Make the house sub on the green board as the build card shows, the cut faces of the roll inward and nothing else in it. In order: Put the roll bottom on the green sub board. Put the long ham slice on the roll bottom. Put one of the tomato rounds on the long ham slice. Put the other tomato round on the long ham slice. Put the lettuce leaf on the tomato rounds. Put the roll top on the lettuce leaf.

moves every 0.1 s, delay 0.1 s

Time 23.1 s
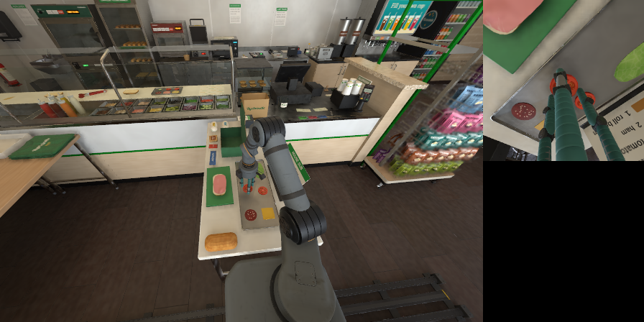C544 R511697395500600500489500599055e524576362

R478489510
R466488515
R459490518
R455494520
R454499521
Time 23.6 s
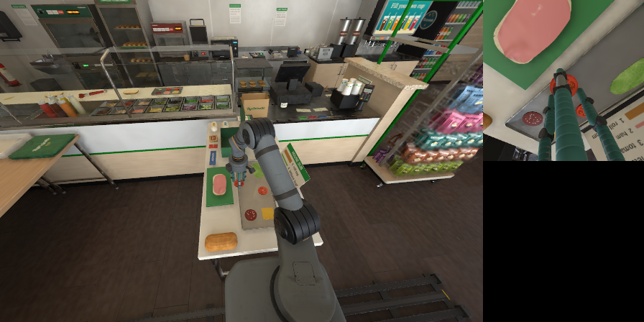C544 R493692403500600500489500599054e513580363

R453501521
R453501520
R456503520
R461506519
R474512513
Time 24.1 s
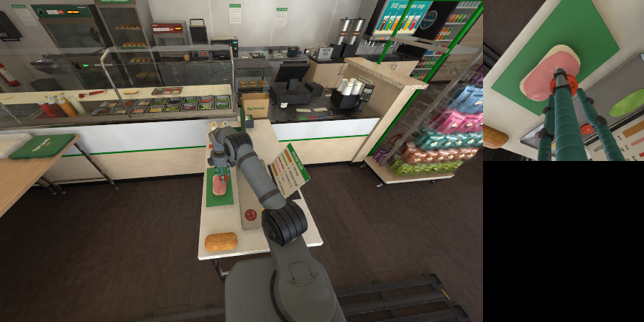C544 R469693413501600499489501599054e497599366

R486516507
R496513504
R499507502501500501515
R500503502
hold
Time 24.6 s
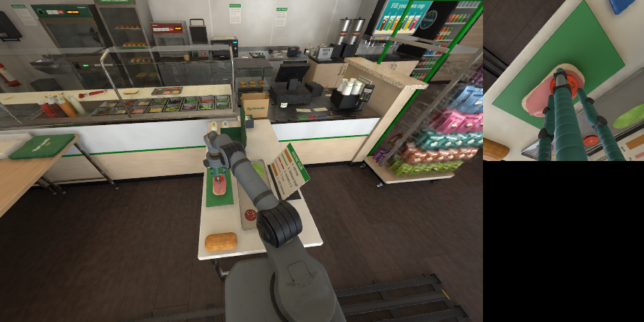C544 R465699414500600500489500599061e494606366

hold
R500500500
hold
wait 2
R502488500
R506478498
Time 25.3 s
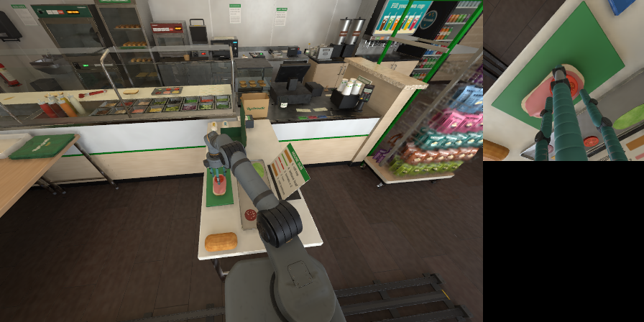C544 R466699414500600500489500599070e494604366

R522481494
R539491489500500500503
R550497488
R551499487
R551500486
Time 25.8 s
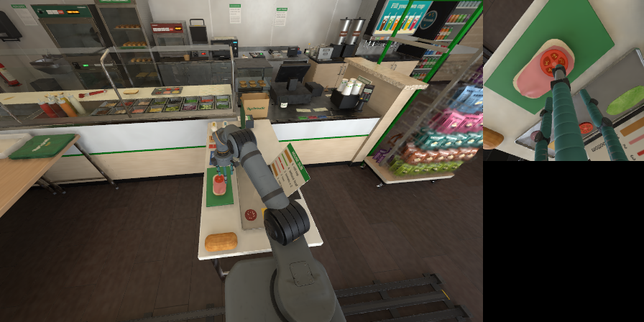C544 R482692410500600501489499599073e508586365

R550501486
R550504487
R550507487
R550510487499500500503
R549513487
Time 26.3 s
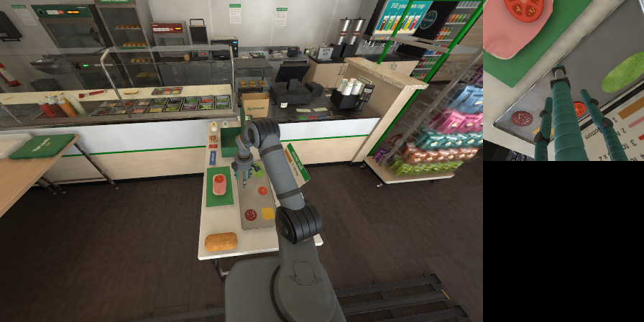C544 R510694404500600501489499599073e526578364

R547516488
R544517489499500499500
R536515491
R526511493
R514505496
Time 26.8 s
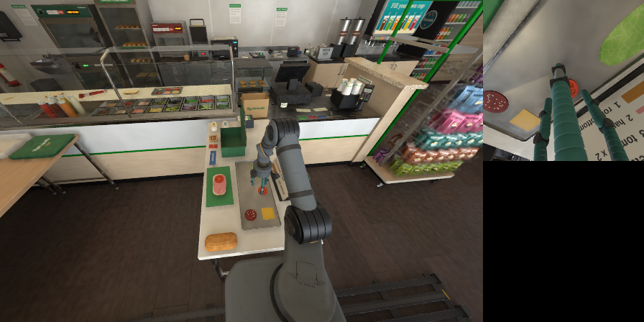C544 R532702398500600500489500599076e540579366

hold
R500500500
hold
R500501500
R500504500
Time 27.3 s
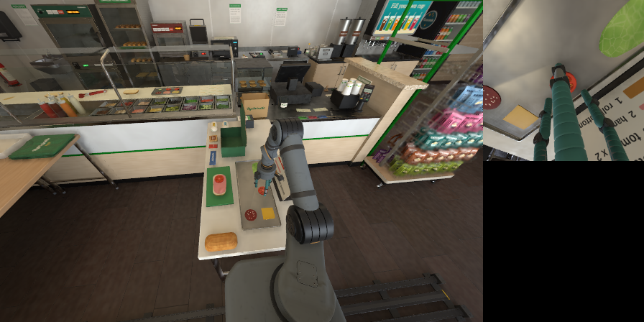C544 R535703398500600500489500599076e541580366

R500508500
R500510500
R500509500
hold
hold
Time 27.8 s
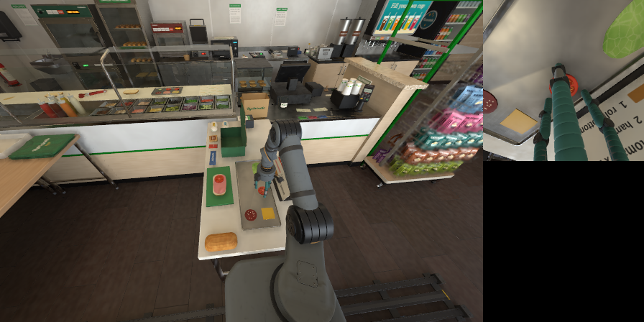C544 R535707397500600500489500599076e540583368

R500500500500500500478
hold
hold
hold
hold
hold
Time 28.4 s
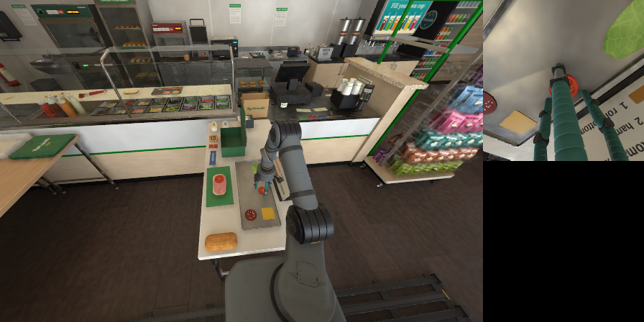C544 R535707398500600500489500599071e540583368

hold
R501501500500500500500
R501499500
R500491500
R500481500
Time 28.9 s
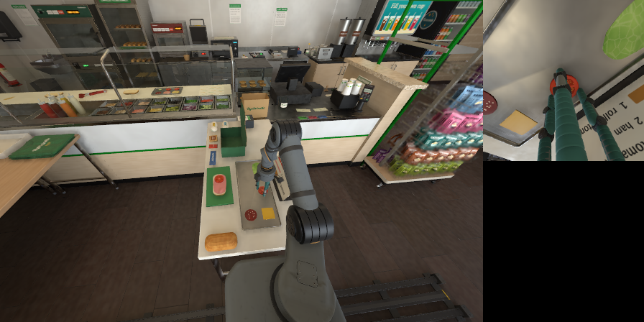C544 R535706397500600500489500599055e541581367

R500477500
R500479499
R500488500
hold
R500500500
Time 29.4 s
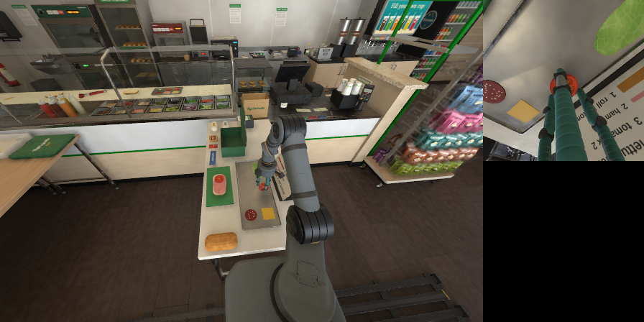C544 R535697398500600500489500599054e541575364

hold
R498499500
R487495500
R473490501
R459488500
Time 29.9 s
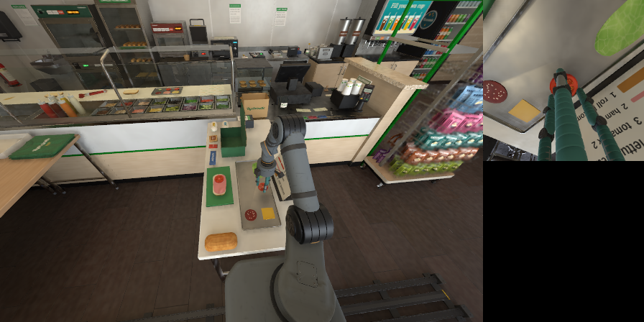C544 R531696397500600500489500599054e537574363

R449489500
R445493500
R445498500
R445500500
R445500500
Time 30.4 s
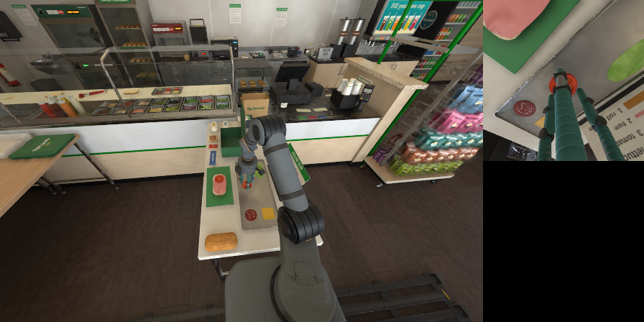C544 R504692397500600500489500599054e518575361

R445500500
R445501500
R447502500
R452505500
R467512501
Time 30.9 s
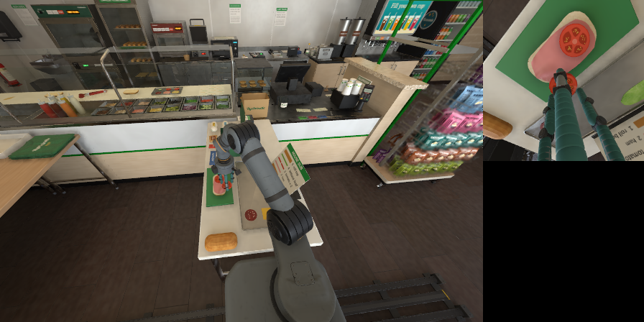C544 R475692397500600499489501599054e499583359

R483518501
R495515501
R500508501501500501516
hold
R500501500
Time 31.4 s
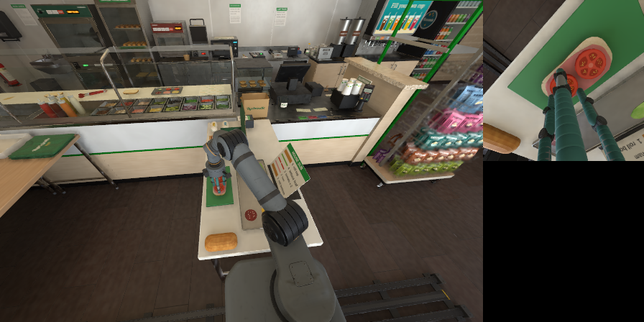C544 R468699397500600500489500599059e495588360

hold
R500500500
hold
hold
hold
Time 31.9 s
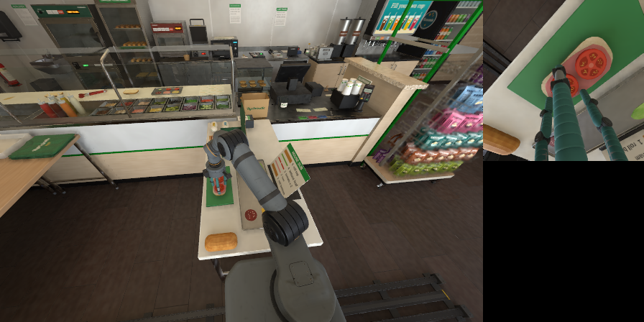C544 R468699397500600500489500599070e495588360

R501489501
R506479503
R521481508
R537491514499501500503
R546497518499501500500
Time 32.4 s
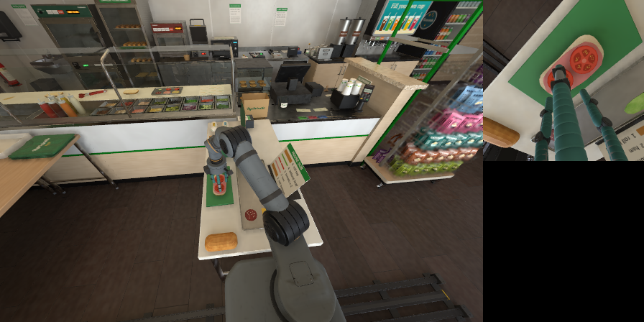C544 R474692400500600501489499599070e502583361

R548500519
R547501518
R546501519
R546504519
R547507519500500499503
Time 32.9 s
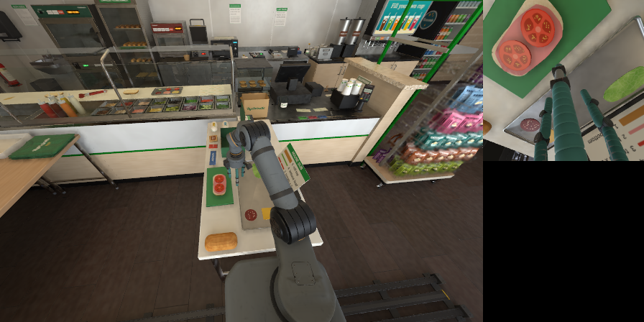C544 R498692410500600500489500599073e519584367

R546511519
R545514518501501500503
R544516517
R542517517
R534515514500500500500
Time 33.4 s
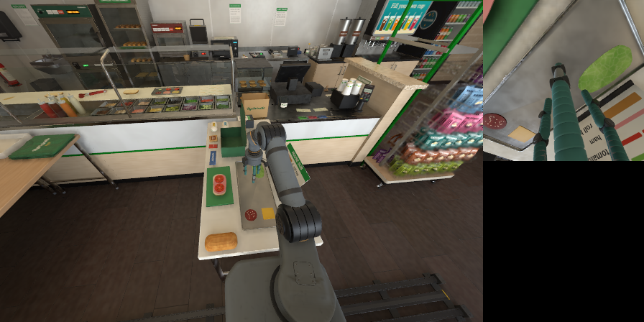C544 R523699420500600500490500600077e534592373

R524511510
R512505506
R504501502
hold
hold
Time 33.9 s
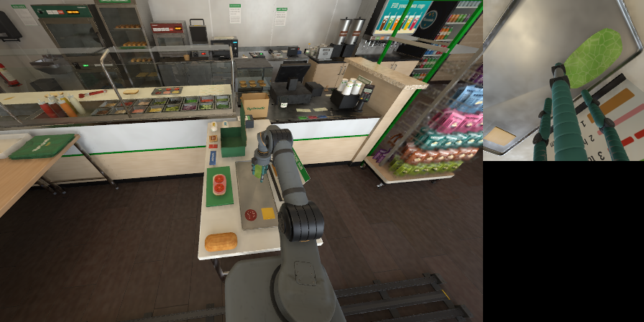C544 R532703423500600500490500599077e538596375

R499505500
R500509501
R500510501
R500509501500500500489
R500505502
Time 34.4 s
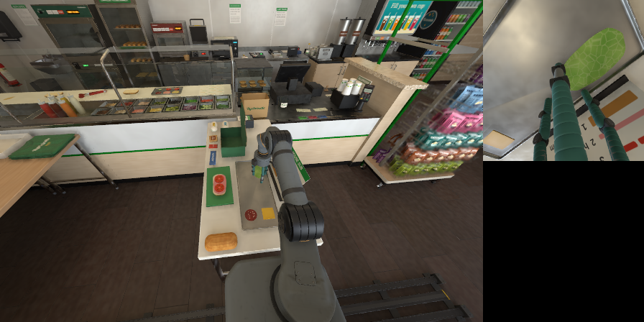C544 R532707423500600500490500599077e538599376

R500501503501500500477
R500501504
R500500504500500500465
R500500503
R500501503499500500462
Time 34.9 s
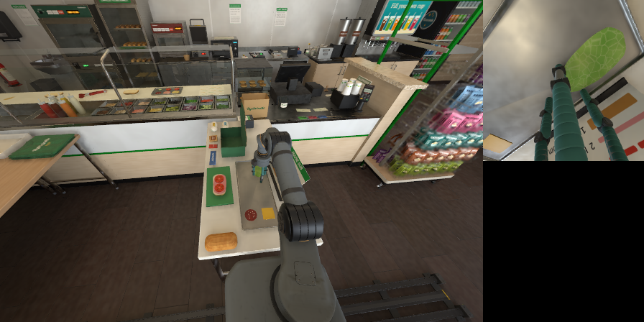C544 R532707425500600501490499599064e538600376

R500501502
R500502503500500500467
R499503503
R498503503500500500475
R498503503
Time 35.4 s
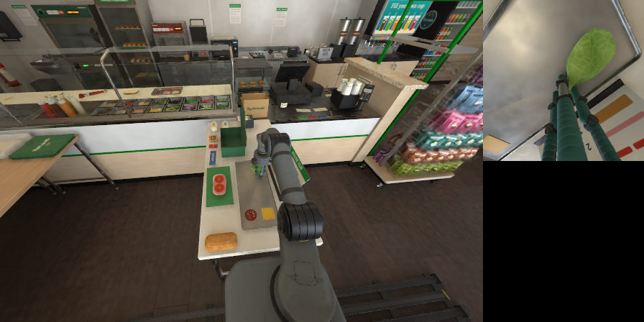C544 R532707427500600501490499600020e537603377

R499503503
R500502501499500500497
R500501501
R499495501
R499489500
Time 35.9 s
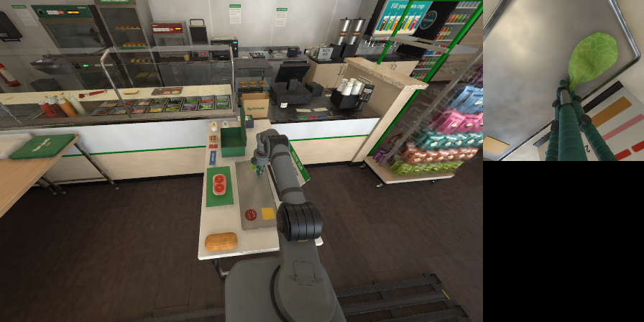C544 R532707428500600500490500600006e537604377

R500485499
R501487499
R500492500
hold
hold
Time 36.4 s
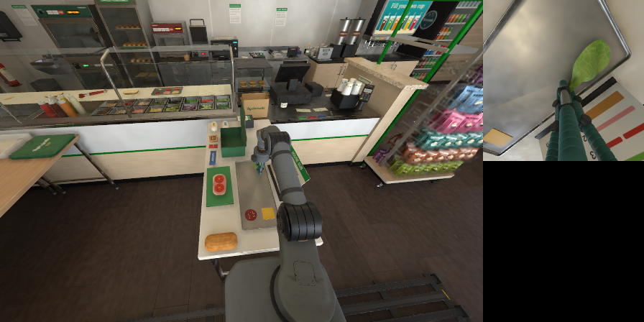C544 R531701428500600500490500600006e537600376

hold
R501498500
R500485500
R500470500
R498458500
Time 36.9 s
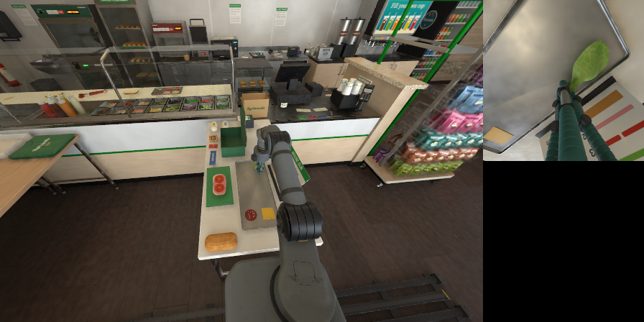C545 R531697428500600500490500600006e537596375

R494454498
R484456496500499500500
R473462493499498500500
R461473490499498500500
R453483488500497500500
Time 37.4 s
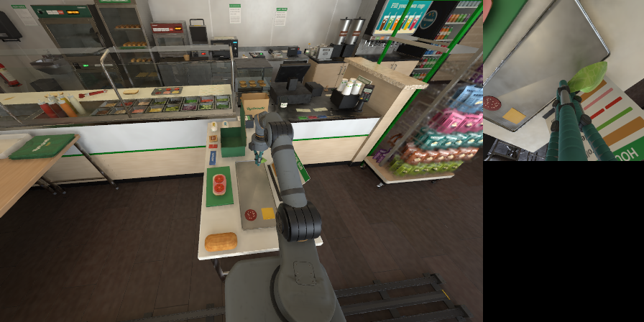C544 R523675426500600500488500599006e531583370

R449492486500497500500
R449498486499497500500
R450501486499497500500
R450501487
R451500487500498500500
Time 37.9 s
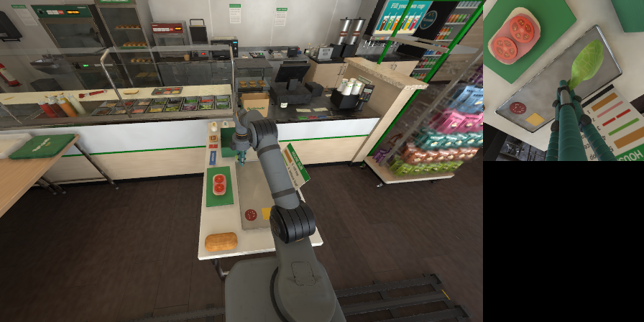C544 R496672418500600500483500599006e515581365

R451500487500497500500
R453500488500497500500
R457500490500497500500
R466500492
R475500493500499501500
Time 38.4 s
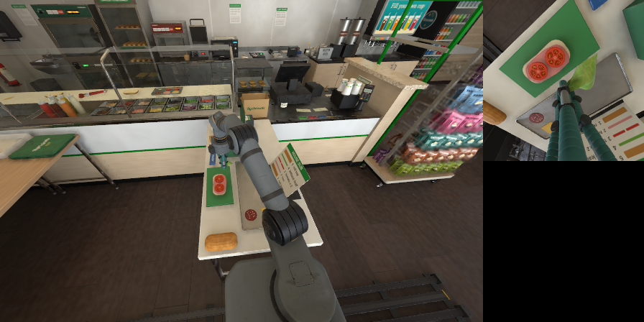C544 R472672412500600500478500598006e499586362

R486502494500499501500
R493505492
R499512486
R502518478
R503523472
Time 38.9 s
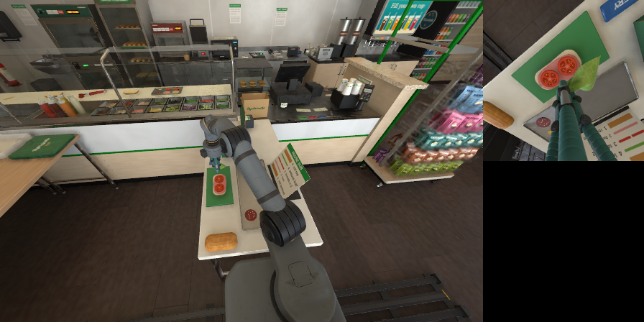C544 R467676406500600500478500597006e498583359

R504527469e505492490
R504530471e503498493
R504531475e501503495
R502526481
R502520486
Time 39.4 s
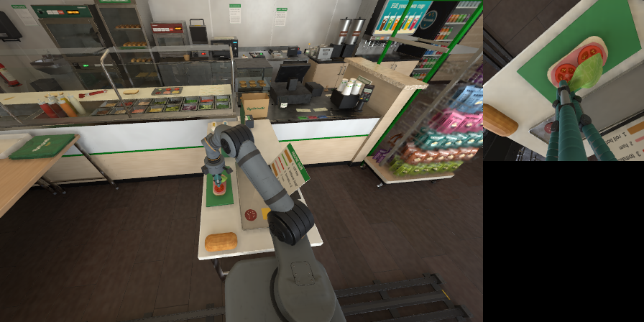C544 R468691391500600500478500597006e498582355

R501511492
R501505496
hold
R500501499
hold
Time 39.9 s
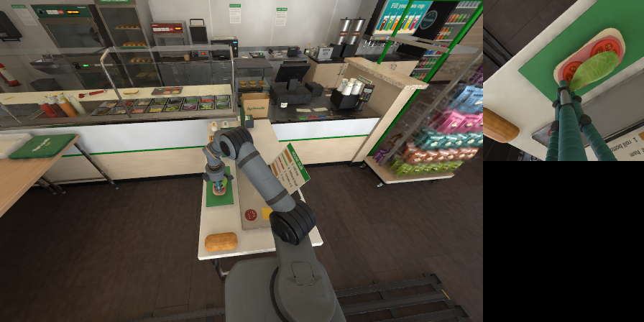C544 R469695388500600500478500597006e498583355

hold
hold
R499491507500498500500
R498481513500496500500
R497474519500494500500
R497472522500493500500
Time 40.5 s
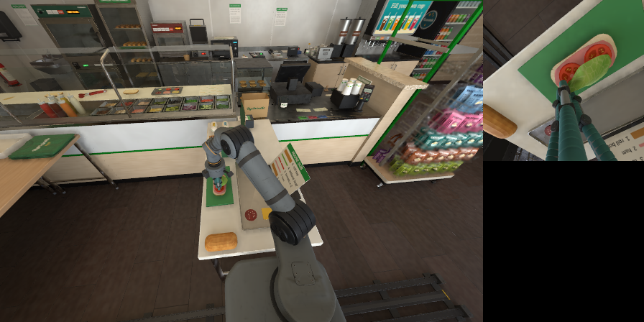C544 R468689393500600500472500596006e499581356

R497473525500494500500
R496476527500494499500
R496479528500494499500
R496480527500494500500
R497483524500495500500
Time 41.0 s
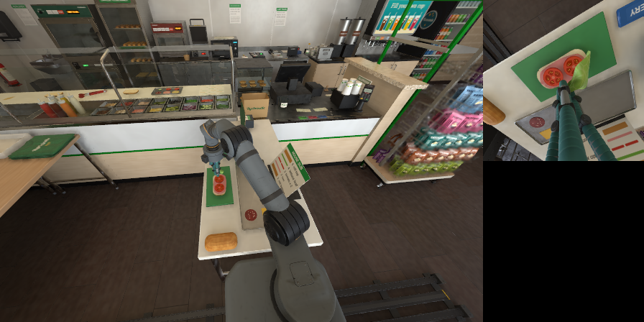C544 R466675407500600499461501592006e498585360

R497488518501496500500
R499501502501497500500
R501514486501499500510
R503521476500500500500
R504524473
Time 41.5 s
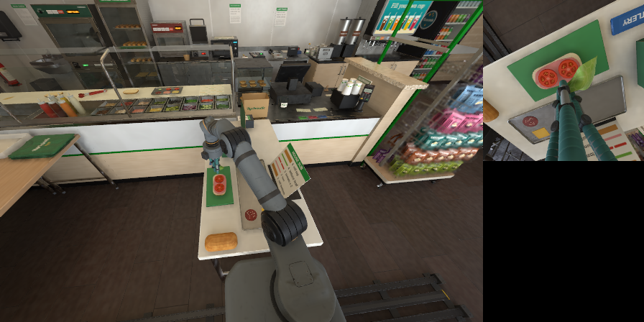C544 R466678406500600500458500591011e498585360

R503524475500500500497
R502523478
R502522481
R502517487
R501508494
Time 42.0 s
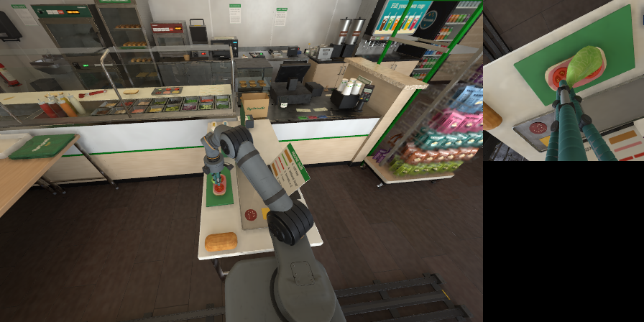C544 R467689395500600500458500591007e498583357

hold
hold
R502505497500502500500
R504510494500504500500
R505511493500505500500
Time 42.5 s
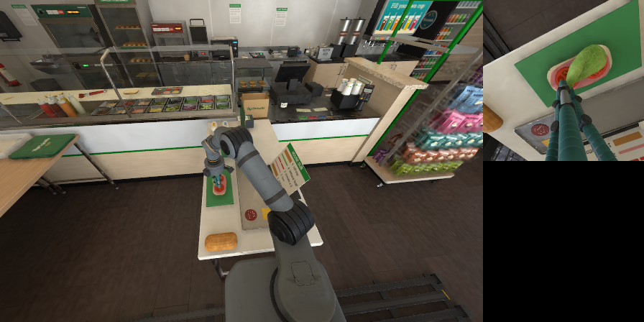C544 R468692393500600500460500592007e498583357

R505509494500504500500
R504507496
R501504497500501500500
R500502498
hold
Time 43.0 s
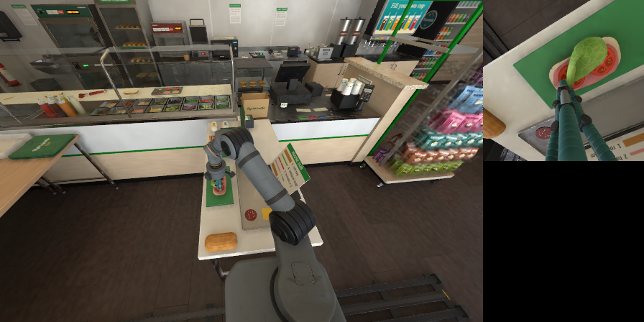C544 R470695391500600500464500593007e499584356

hold
hold
R500496501500506500500
R500493503500512500500
R500497503500514500500
R500503503500513500500
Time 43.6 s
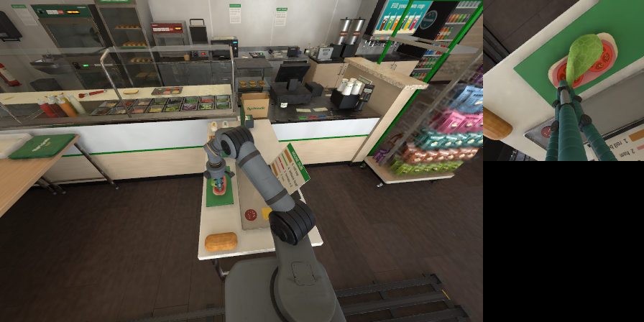C544 R470694392500600500477500597007e499583357

R500505502500508500500
R500504501
R500502500
R500501500
hold
hold
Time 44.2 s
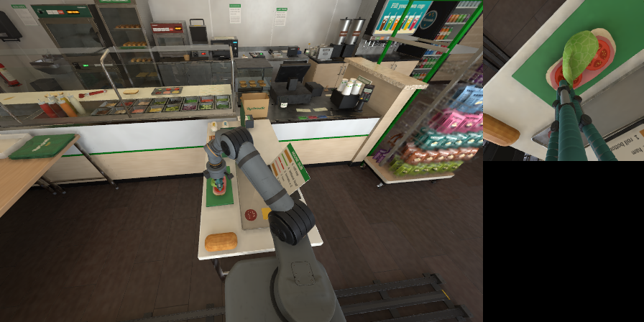C544 R470695393500600500484500599007e498584357

hold
R500490506
R499480512
R498472518
R498471519
R498471521
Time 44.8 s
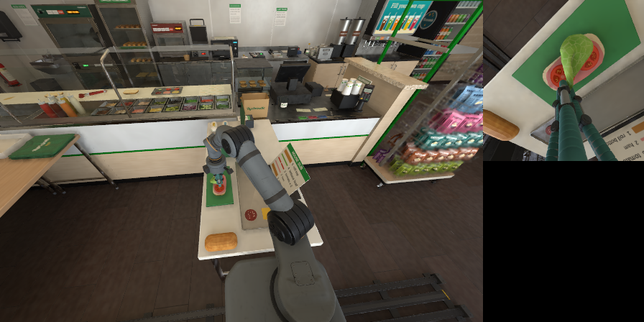C544 R469686398500600500484500599007e500582358

R498473521
R498475521
R497476521
R497479519
R498483516
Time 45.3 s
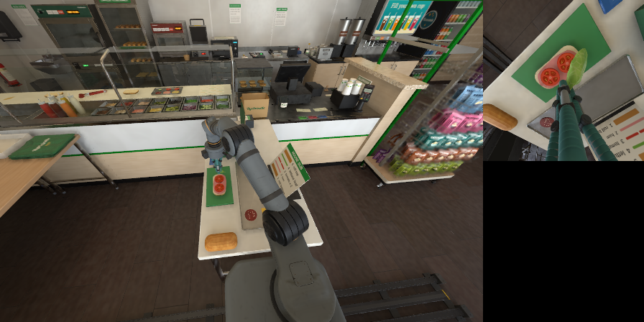C544 R468672409500600500484500599007e498585361

R499490510
hold
hold
hold
hold
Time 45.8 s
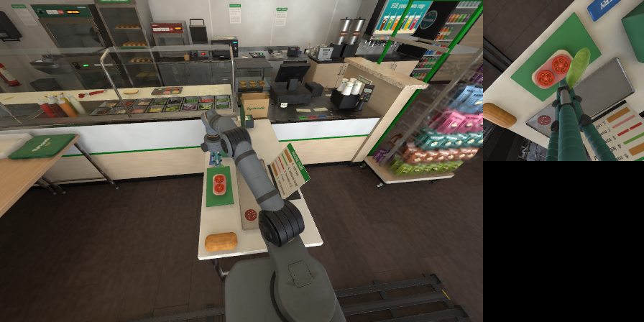C544 R467668413500600500484500599007e498587362

hold
hold
hold
hold
hold
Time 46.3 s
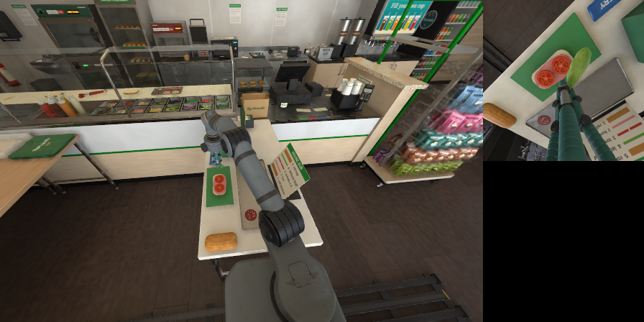C544 R467668413500600500484500599007e498587362

hold
hold
hold
hold
hold
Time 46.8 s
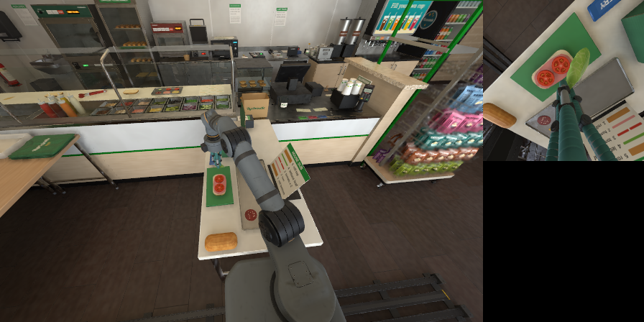C544 R467668413500600500484500599007e498587362

hold
hold
hold
hold
hold
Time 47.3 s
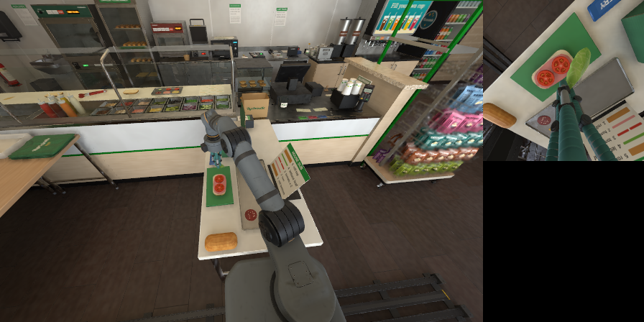C544 R467668413500600500484500599007e498587362

hold
hold
hold
hold
hold
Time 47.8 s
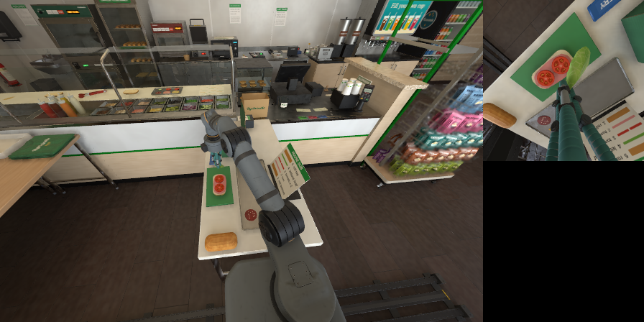C544 R467668413500600500484500599007e498587362

hold
hold
hold
hold
hold
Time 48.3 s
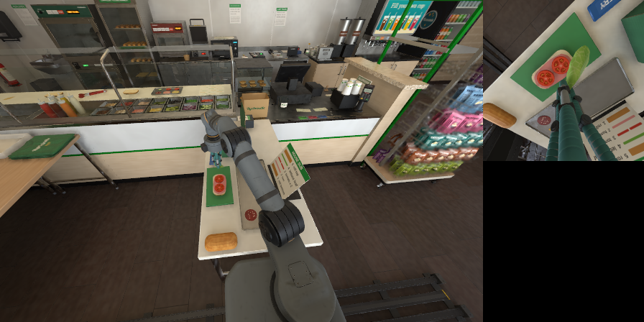C544 R467668413500600500484500599007e498587362

hold
hold
hold
hold
hold
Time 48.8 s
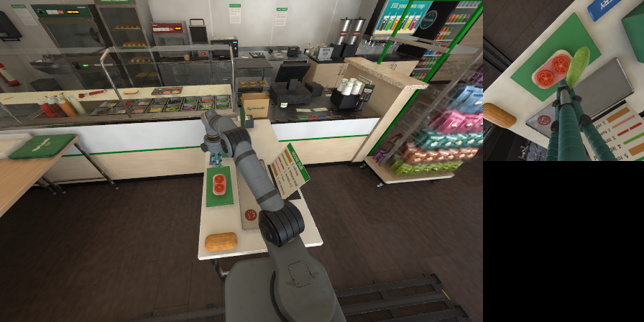C544 R467668413500600500484500599007e498587362

R499508492
R499516483
R499521478500499500500
R500521477
R500521479
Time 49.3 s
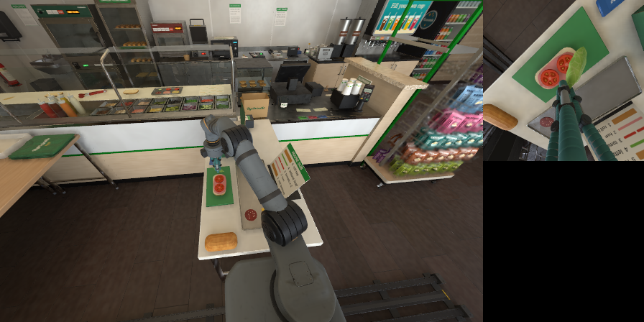C544 R467675406500600500483500599007e498582359

R501521481
R501521482
R502520483
R502519486
R502518488
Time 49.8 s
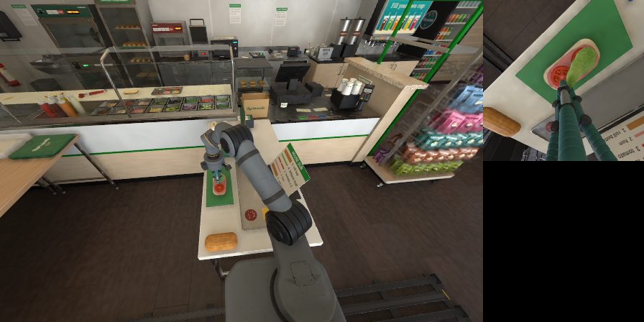C544 R468687396500600501483500599007e498581356

R501517490
R501515491
R501509494
hold
hold
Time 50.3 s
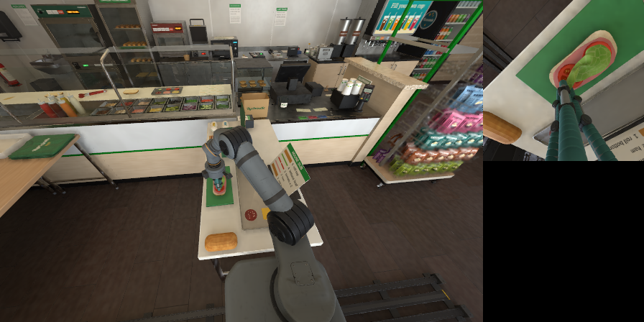C544 R468694391500600500483500599007e498583356

hold
hold
R500500500500499500529
hold
hold
hold
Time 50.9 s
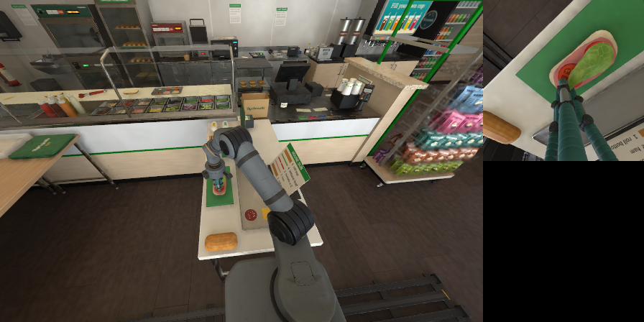C544 R468694391500600500483500598020e498583356

hold
hold
R500500500500500500512
R499496500
R500491500500500500524
